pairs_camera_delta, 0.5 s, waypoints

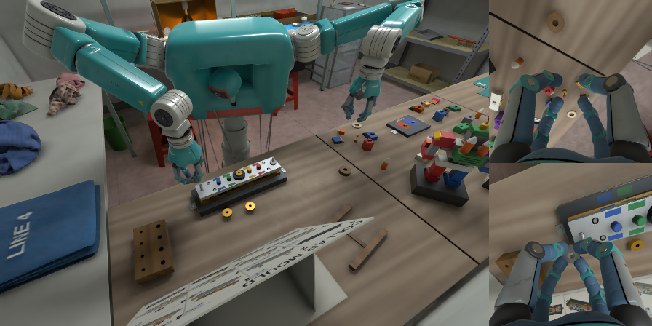R -148 40 633, 4 73 69, 81 38 -45, 15, tips 0 -13 123, 14 0 123, 0 15 123, -14 0 122. L 357 -154 720, 3 73 69, -98 15 -11, 31, tips 0 22 123, 22 0 123, 0 -22 123, -22 0 123. Base. Camera 576, -3 -73 -68

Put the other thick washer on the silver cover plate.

R: position x=+22 y=+1 z=+4 rotation rx=+0.0 ry=+0.1 rz=-0.1 grip=-15 thumb thumb_x=+0 thumb_y=+11 thumb_z=-6 index index_x=-15 index_y=+0 index_z=-8 middle middle_x=+0 middle_y=-16 middle_z=-9 ring ring_x=+13 ring_y=+0 ring_z=-7 | L: position x=+0 y=+0 z=+0 grip=+1 index index_x=+0 index_y=+0 index_z=+0 middle middle_x=+0 middle_y=+0 middle_z=+0 ring ring_x=+0 ring_y=+0 ring_z=+0 | base forward=+0 left=+0 turn_left=+0.0
